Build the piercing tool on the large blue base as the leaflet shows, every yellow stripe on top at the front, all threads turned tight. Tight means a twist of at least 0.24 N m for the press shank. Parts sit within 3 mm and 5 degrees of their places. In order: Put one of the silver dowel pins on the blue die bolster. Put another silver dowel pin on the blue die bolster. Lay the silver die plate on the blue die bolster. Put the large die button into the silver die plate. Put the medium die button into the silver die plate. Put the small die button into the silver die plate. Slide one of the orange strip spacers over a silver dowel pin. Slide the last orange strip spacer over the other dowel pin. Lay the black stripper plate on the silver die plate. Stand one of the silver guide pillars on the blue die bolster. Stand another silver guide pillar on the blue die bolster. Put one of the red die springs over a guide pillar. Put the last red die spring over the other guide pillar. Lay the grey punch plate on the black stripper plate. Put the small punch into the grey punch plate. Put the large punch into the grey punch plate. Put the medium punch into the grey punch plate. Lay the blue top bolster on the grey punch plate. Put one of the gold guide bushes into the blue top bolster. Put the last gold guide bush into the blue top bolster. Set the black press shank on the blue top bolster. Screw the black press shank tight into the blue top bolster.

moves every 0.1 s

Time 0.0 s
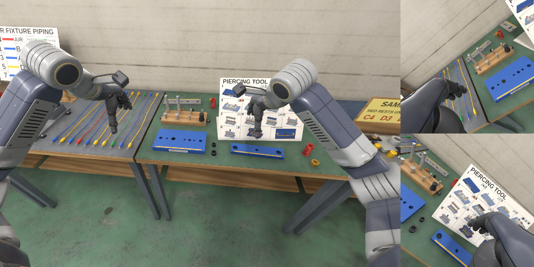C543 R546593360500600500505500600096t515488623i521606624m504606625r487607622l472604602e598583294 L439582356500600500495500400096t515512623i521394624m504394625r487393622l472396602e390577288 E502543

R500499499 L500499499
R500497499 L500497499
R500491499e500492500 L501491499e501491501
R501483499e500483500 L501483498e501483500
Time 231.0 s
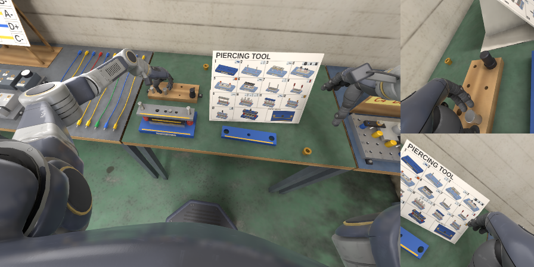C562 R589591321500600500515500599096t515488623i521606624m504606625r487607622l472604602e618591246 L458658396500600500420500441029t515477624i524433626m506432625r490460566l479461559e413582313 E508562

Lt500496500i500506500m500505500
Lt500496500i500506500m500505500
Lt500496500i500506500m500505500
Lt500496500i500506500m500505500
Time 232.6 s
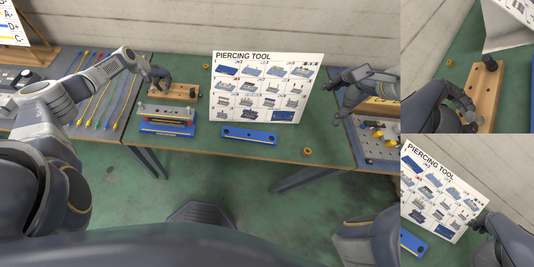C562 R589591321500600500515500599096t515488623i521606624m504606625r487607622l472604602e618591246 L458653396500600500420500441015t515471624i524441626m506441625r490460559l479461554e411580312 E508562

L499467493t501490498i499507498r500499498l500499498
L498462480r500499498
L498461465t502489497m500504498
L497465452r500499499l500499499e464471474
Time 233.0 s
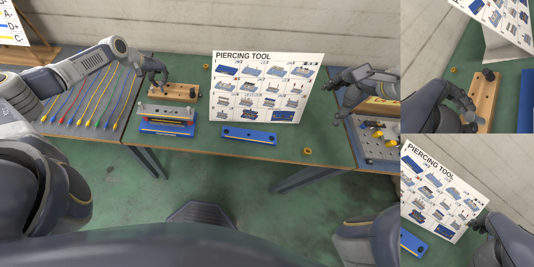C562 R589591321500600500515500599096t515488623i521606624m504606625r487607622l472604602e618591246 L457637385500600501420500441015t515471624i525442626m507441625r490459557l479460552e399570307 E508562

L496471445499501500500r499499499e466472469
L497475443e471474468
L498482449e477478470
L498493459
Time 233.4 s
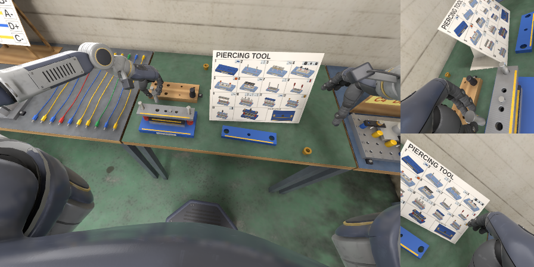C562 R589591321500600500515500599096t515488623i521606624m504606625r487607622l472604602e619591247 L456628363500600501419500441015t515471624i525442626m507441625r490458556l478459551e386558293 E508562

L499502472
L500508486
L500509495
L500505499
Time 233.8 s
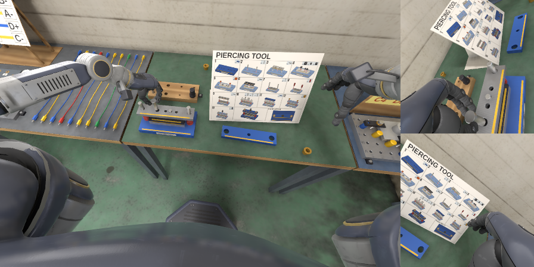C562 R589591321500600500515500599096t515488623i521606624m504606625r487607622l472604602e619591246 L455632357500600500419500441015t515471624i525442626m507441625r490458556l478459551e383558288 E508562

L500501499
hold
hold
L501501500498500500500
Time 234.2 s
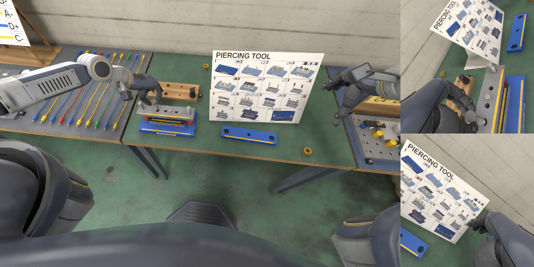C562 R589591321500600500515500599096t515488623i521606624m504606625r487607622l472604602e618591246 L455632357500600499419499441015t515471624i525442626m507441625r490458556l478459551e383558289 E508562

L501503502497500499500
L500504502498500499500
L500505500
L500505499
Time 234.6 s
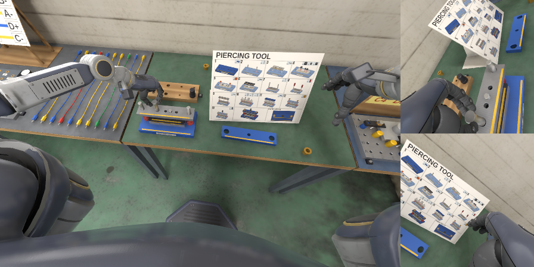C562 R589591321500600500515500599096t515488623i521606624m504606625r487607622l472604602e618591246 L456634358501600496419498441015t515471624i525442626m507441625r490458556l478459551e384560290 E508562

L500503499
L500501499500500500500
hold
hold
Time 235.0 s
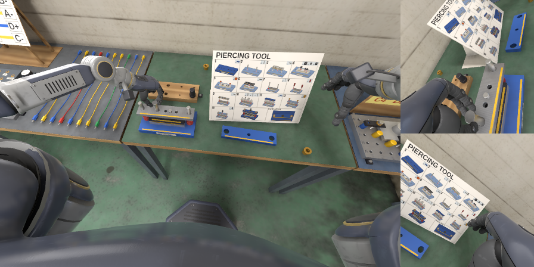C562 R589591321500600500515500599096t515488623i521606624m504606625r487607622l472604602e618591246 L456635358501600496419498441015t515471624i525442626m507441625r490458556l478459551e384561290 E508562

hold
L500502499
L500507498
L500512498e503505504
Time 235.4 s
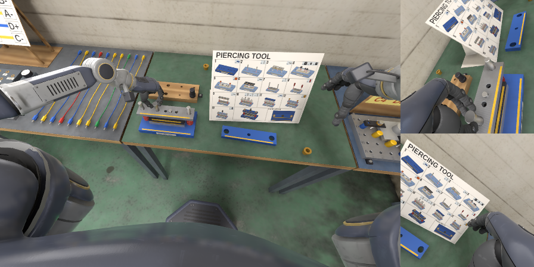C562 R589591321500600500515500599096t515488623i521606624m504606625r487607622l472604602e618591246 L456637358501600496419498441015t515471624i525442626m507441625r490458556l478459551e384562290 E508562

L500515499
L500514499
L500511499
L500507499
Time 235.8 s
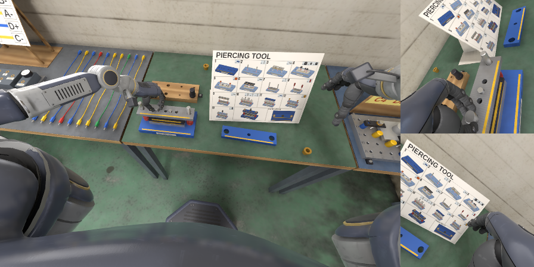C562 R589591321500600500515500599096t515488623i521606624m504606625r487607622l472604602e619591246 L456643358501600496419498441015t515471624i525442626m507441625r490458556l478459551e385566291 E508562

L500504499
hold
hold
Lt502491498i498505498m499502499r500499499
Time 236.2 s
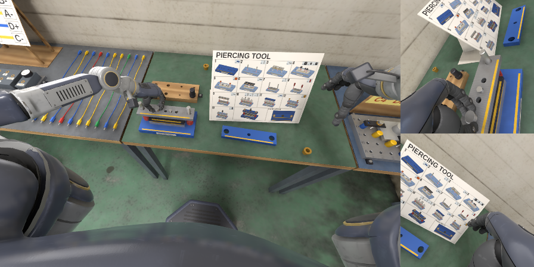C562 R589591321500600500515500599096t515488623i521606624m504606625r487607622l472604602e618591246 L456644358501600496419498441015t515471624i525442626m507441625r490458556l478459551e385566291 E508562

Lt501497500i499502500m500501500
Lt500501500i500499500m500499500r500501500
Lt500502500i501498500m501498500r500501500
L500499499t500503500i500496500m500496500
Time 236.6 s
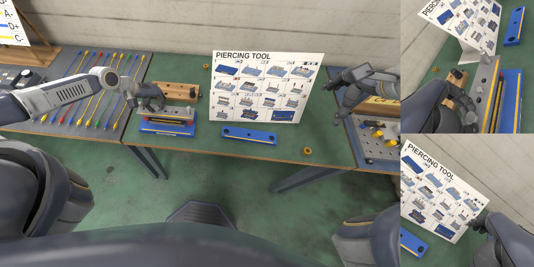C562 R589591321500600500515500599096t515488623i521606624m504606625r487607622l472604602e618591246 L456644358501600496419498441019t515473625i525440626m507439625r490458556l478459551e385566291 E508562

Lt500504500i500496500m500496500
Lt500508499i499487499m500489500r500501502l500500503
Lt500505499i499489499r500501506l500501503
Lt500502500i499492499r500501505l501502506
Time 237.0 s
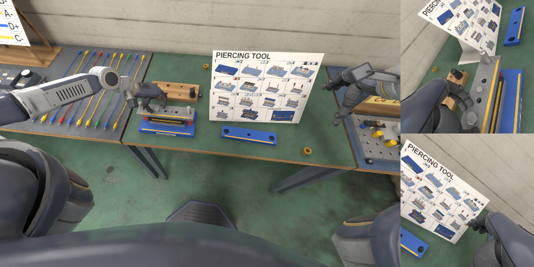C562 R589591321500600500515500599096t515488623i521606624m504606625r487607622l472604602e618591246 L456644358501600496419498441036t515480624i524428625m507429625r490460560l478460554e385566291 E508562

Li500498500
L499497499t500503500i500496500m500495500r500500502l501501504
L500490499t500503500r500500502
L499483502r500500502l500500502
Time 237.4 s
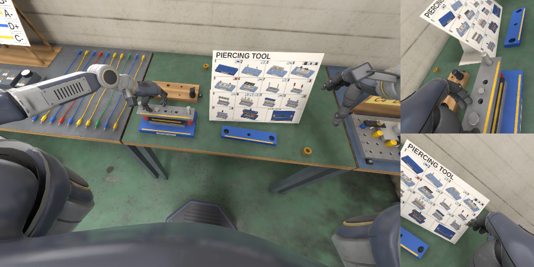C562 R589591321500600500515500599096t515488623i521606624m504606625r487607622l472604602e618591246 L456641358501600496419498441043t515482624i524424625m507424625r490460563l479461559e385565291 E508562

L495476512500499500500r500500502e501487505
L491475525500496500500r500500502e505488511
L485482541501493500500r500500502e510495517
L481492553501491500500e516504523
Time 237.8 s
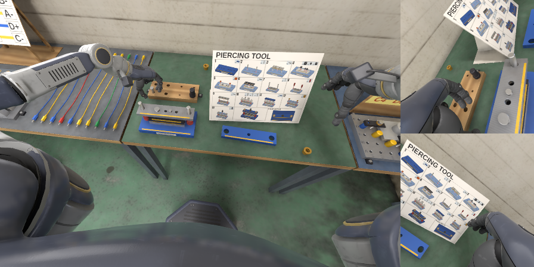C562 R589591321500600500515500599096t515488623i521606624m504606625r487607622l472604602e618591247 L451633373501600497424499435044t515483624i524424625m507424625r490460566l478461560e387561295 E508562

L480502557502489501500e521510527
L481512554502489501500e524514527
L484525544502490501500e525519524
L488532532502492501500
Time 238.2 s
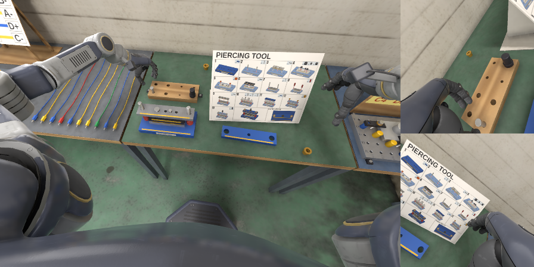C562 R589591321500600500515500599096t515488623i521606624m504606625r487607622l472604602e618591246 L443640394500600499435499424044t515483624i524424625m507424625r490460566l478461560e397567305 E508562

L493532517502495501500
L497528506
L499520501501499500500
L500512499
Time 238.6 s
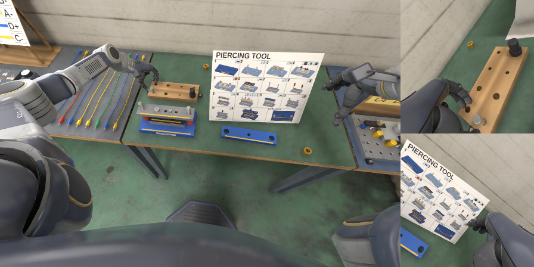C562 R589591321500600500515500599096t515488623i521606624m504606625r487607622l472604602e618591246 L442651398500600499437500422044t515483624i524424625m507424625r490460566l478461560e403576308 E508562

hold
L499501499
hold
hold
L500505498t500495500i500505500m499504500
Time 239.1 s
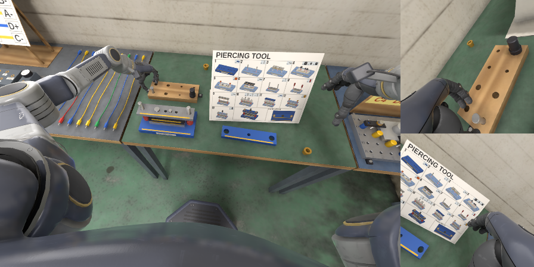C562 R589591321500600500515500599096t515488623i521606624m504606625r487607622l472604602e618591246 L442652398500600500437500422044t515483624i524424625m507424625r490460566l478461560e403577308 E508562

L500511498
L500513499t500495500m500504500
L500511499t500496500i500504500m500504500
L500506498t500496500i500504500m500504500
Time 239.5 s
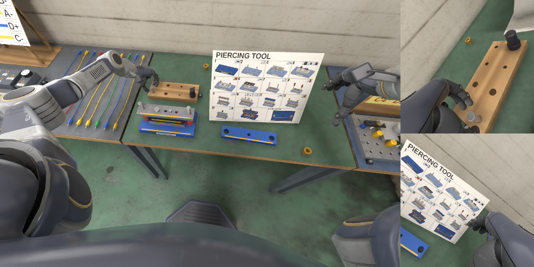C562 R589591321500600500515500599096t515488623i521606624m504606625r487607622l472604602e618591246 L442657398500600500437500422034t515477624i524429625m506428625r490460566l478461560e405580308 E508562

Lt500496500i500504500m500504500
Lt500496500i500504500m500504500
Lt500496500i500504500m500504500
L500499499t500496500i500504500m500504500
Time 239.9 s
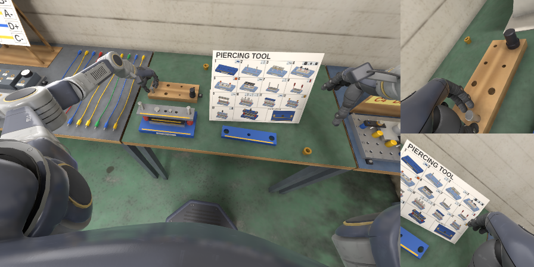C562 R589591321500600500515500599096t515488623i521606624m504606625r487607622l472604602e618591246 L442658398500600500437500422024t515472624i524434625m506434625r490460566l478461560e405581308 E508562

Lt500496500i500505500m500504500
Lt500496500i500505500m500504500
Lt500496500i500505500m500504500
Lt500496500i500505500m500504500
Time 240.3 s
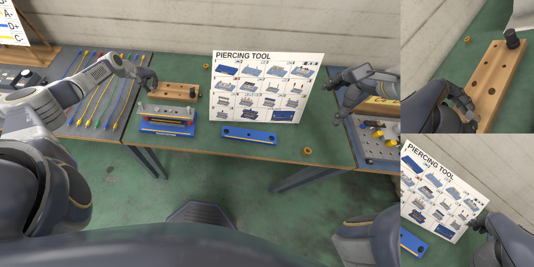C562 R589591321500600500515500599096t515488623i521606624m504606625r487607622l472604602e618591246 L442658398500600500437500422014t515468625i524439626m506438625r490460566l478461560e405581308 E508562

Lt499500500i500500499m500504500
Li500499499m500504500
Lt500498499i500501499m500499500
Lt501492498i499504500m500501499r500500499l500500499
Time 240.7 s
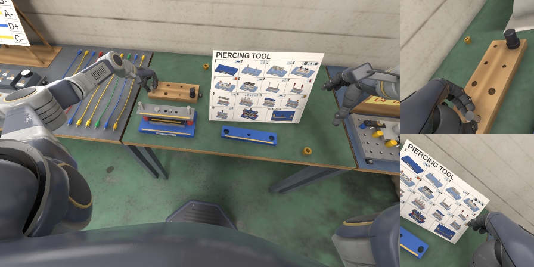C562 R589591321500600500515500599096t515488623i521606624m504606625r487607622l472604602e618591246 L442657398500600500437500422014t515469625i524440625m506441625r490460566l478461560e405581308 E508562

Lt501491498i499505500r500500497l501500497
Lt501491498i499505499m500503499
Lr500500497
Li499506498m500504498r500500497l501500497
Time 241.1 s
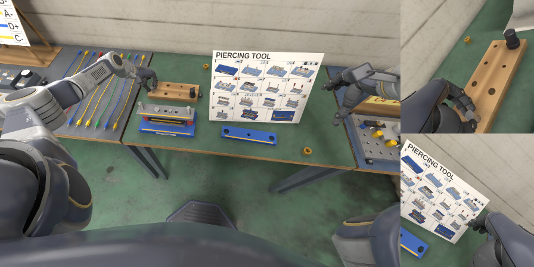C562 R589591321500600500515500599096t515488623i521606624m504606625r487607622l472604602e618591246 L442657398500600500437500422011t515467624i524441626m506441625r490460563l479461557e405581308 E508562

hold
Lr500500497
Lm500503499r500499497l500499498
hold
L500498499t501491497r500499498l500499498
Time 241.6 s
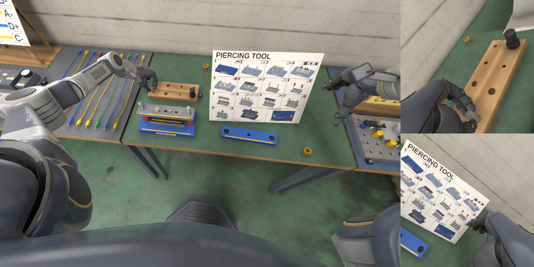C562 R589591321500600500515500599096t515488623i521606624m504606625r487607622l472604602e618591246 L442657398500600500437500422011t515467624i524441626m506441625r490459559l479460553e405581308 E508562

L500494499r500499498e500493503
L500489499i499506498l500499498
L500482499
L501475497m500504498r499499499
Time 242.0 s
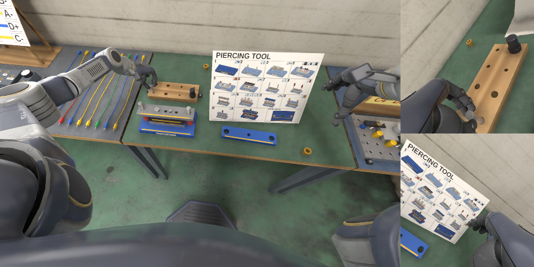C562 R589591321500600500515500599096t515488623i521606624m504606625r487607622l472604602e618591246 L442652398500600500437500422011t515467624i524441626m506441625r490458557l478459551e404577308 E508562

L506469491500499500500t501490497l500499500
L514467483500498500500r500499499
L522469472500496500500i498506498r500499499e483463493
L529473463500493500500
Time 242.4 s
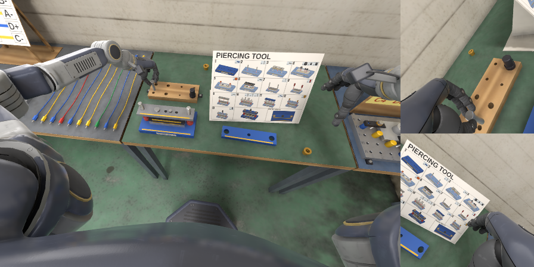C562 R589591321500600500515500599096t515488623i521606624m504606625r487607622l472604602e619591246 L449639389500600500441500419011t515467624i524441625m507441625r490457556l478458551e396565305 E508562

L532478457499491500500
L534480456499491500500
L534481457499492499500
L534482458499492499500
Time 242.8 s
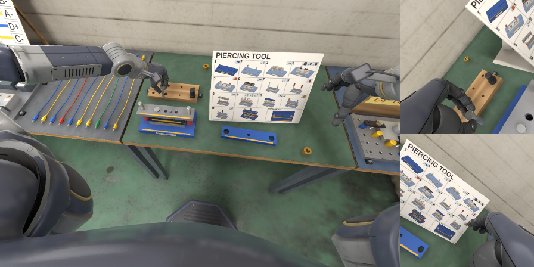C562 R589592321500600500515500599096t515488623i521606624m504606625r487607622l472604602e618591246 L463630370499600500452500413011t515467624i523441625m507441625r490457556l478458551e395544304 E508562

L532485460500492499500
L529489463500493500500
L522499471
L515509481500498500500
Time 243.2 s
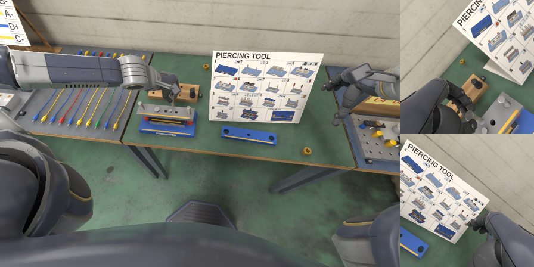C562 R589591321500600500515500599096t515488623i521606624m504606625r487607622l472604602e618591246 L474628356499600500459500409011t515467624i523441625m507441625r490457556l478458551e396543305 E508562

L508513490
L503511496
L500506499
L499502498
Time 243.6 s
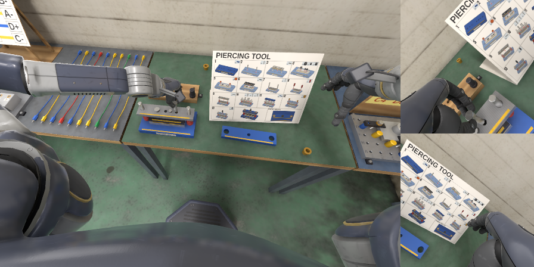C562 R589592321500600500515500599096t515488623i521606624m504606625r487607622l472604602e618591246 L476632355499600500459500409011t515467624i523441625m507441625r490457556l478458551e397549306 E508562

hold
Lt502490498i499507498
L499500499500500499500
L498501500500500498500
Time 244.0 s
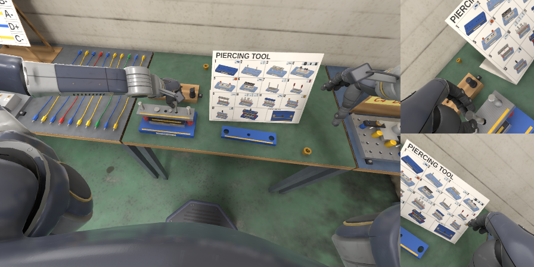C562 R589592321500600500515500599096t515488623i521606624m504606625r487607622l472604602e618591246 L476632354500600500459500409011t515467625i524441626m507441625r490457556l478458551e396549306 E508562

L497502499500500496500e497503496
L498504498500500496500e496504496
L499506498500500497500
L499505499
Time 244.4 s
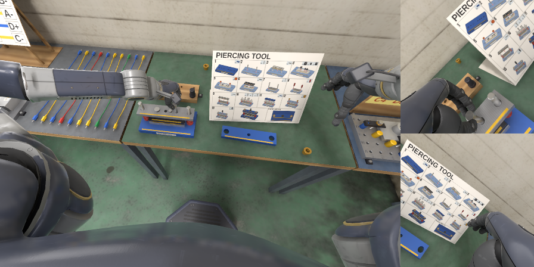C562 R589591321500600500515500599096t515488623i521606624m504606625r487607622l472604602e618591246 L475634354505600500460502409011t515467625i524441626m507441625r490457556l478458551e394551304 E508562

L500503499
L500502499
hold
hold
hold
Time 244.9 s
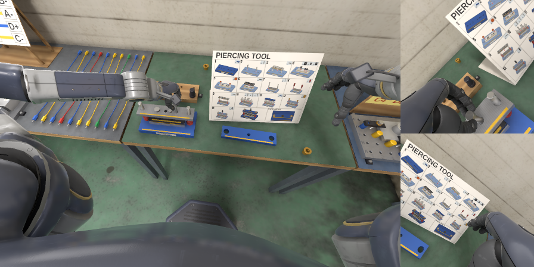C562 R589591321500600500515500599096t515488623i521606624m504606625r487607622l472604602e618591246 L475635354505600500460502409011t515467625i524441626m507441625r490457556l478458551e394552304 E508562

L500503499
L500507499
L500512499
L500514499
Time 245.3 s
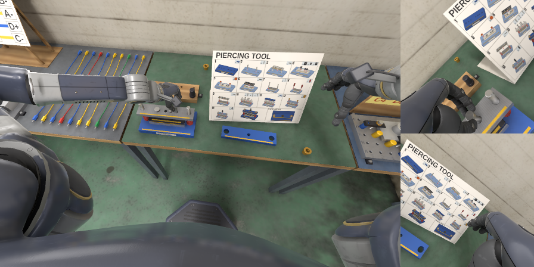C562 R589591321500600500515500599096t515488623i521606624m504606625r487607622l472604602e618591246 L475639355505600500460502409011t515467625i524441626m507441625r490457556l478458551e394556304 E508562

L500513499t502490497m499503499
L499510499
L499507499501500500500
L500505498e501503501
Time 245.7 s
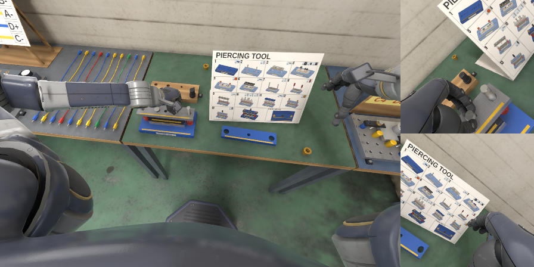C562 R589591321500600500515500599096t515488623i521606624m504606625r487607622l472604602e618591246 L475643354505600500459502409011t515466625i524441626m506441625r490457556l478458551e394561304 E508562

hold
L499500499
hold
hold
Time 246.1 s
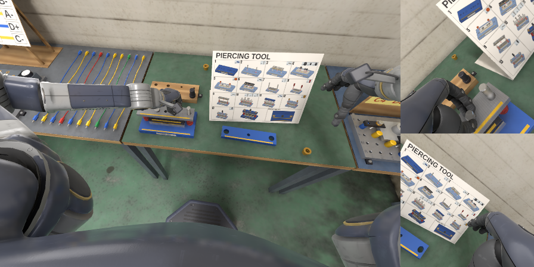C562 R589592321500600500515500599096t515488623i521606624m504606625r487607622l472604602e618591246 L475645354505600501459503409011t515466625i524441626m506441625r490457556l478458551e395561304 E508562

Lt501493498i499506498m500502499
L500498499t500498500i500502500m500501500
Lt500501500i500499500m500499500
Lt500502500i500498500m500498500
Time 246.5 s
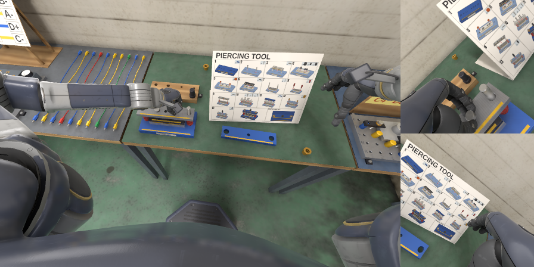C562 R589592321500600500515500599096t515488623i521606624m504606625r487607622l472604602e618591246 L475644354505600501460503409012t515468625i524440626m506441625r490457556l478458551e395561304 E508562

Lt500503500i500497500m500496500
Lt500504500i500496500m500495500
Lt500508499i500491499m500491500r500502504l501502503
Lr500501504l500501503
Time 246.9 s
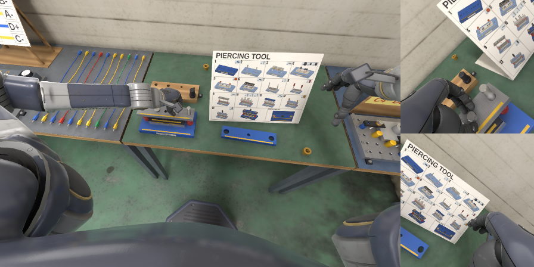C562 R589592321500600500515500599096t515488623i521606624m504606625r487607622l472604602e618591246 L475644354505600501459503409023t515472625i524435626m506435625r490458557l478458552e395560305 E508562

Lt500505500r500502507l501502505
Lt500502500l500501503
Lr500500503
Ri501500500r500495501 Lr500500502l500500502
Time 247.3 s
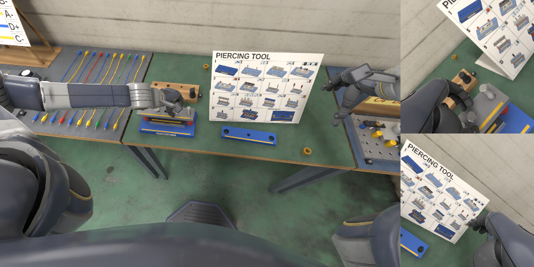C562 R589592321500600500515500599096t515488623i521606624m504606625r487607622l472604602e618591246 L475644354505600501459503409032t515477624i524430625m506430625r490460563l478460556e395560304 E508562

Rm501500500r500472499l501485506 Lr500500502
Ri502500500m502500500r501440477l505454502 Lr500500502
Rr502441452l507437478 Lr500500502l500500502
Rr505466447l506453454
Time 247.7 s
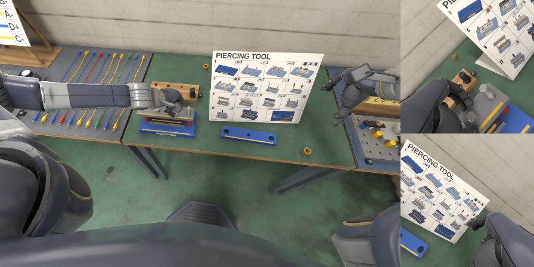C562 R589592321500600500515500599096t515488623i523605624m506606625r488548600l474557604e618591246 L475644354505600501459503409032t515477624i524430625m506430625r490459565l478460558e395560304 E508562

Rr503492468l504481457
Rr500500492l500500479
Rr500500498l501500496
R498501500t500506501i501492501m500493500r499501498l501500498 L499497499t500507500i500493500m500492500
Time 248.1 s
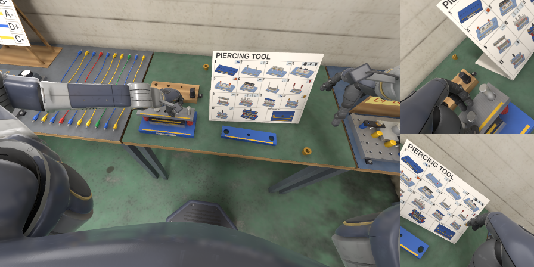C562 R589592321500600500515500599096t515488623i523606624m506606625r490540569l478539562e618591246 L475644354505600501459503409032t515477624i524430625m506430625r490460566l478460559e395560304 E508562

R496505504t500511501m500489500 L499491499t500516500i500485500m500484500
R492513508t500508501i500493501m500495500 L503485498t500523500i500478500m500477500
R489526512500500501500t500505500i500497500m500495500 L513481496499499499500t500519500i500482500m500482500
R487538515501501503500t500505501i500496500r500500499l500500499 L527482493499498499500
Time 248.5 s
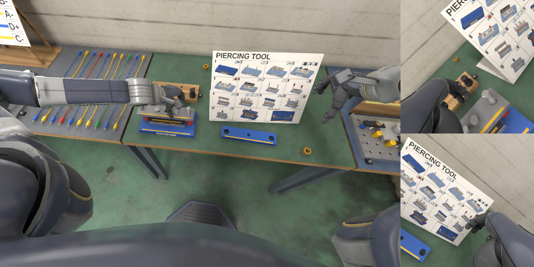C562 R586598325499600500515501599085t515497624i524597626m506598625r490540566l479539560e616595247 L478638354506600500460503408075t515498624i524408625m506408625r490460566l478460559e395557306 E508562

R488549515501501505500t500501500i500499500m500499500e479532489 L543491490499496498500e525511523
R490557512502501506500m500499500e474534481 L554501488498494496500e536522529
R493560509502501506500i500501500e469536475 L559507487498493496500e543529528
R495560506502501507500r500500501e466533474 L559512486498492495500e548533524
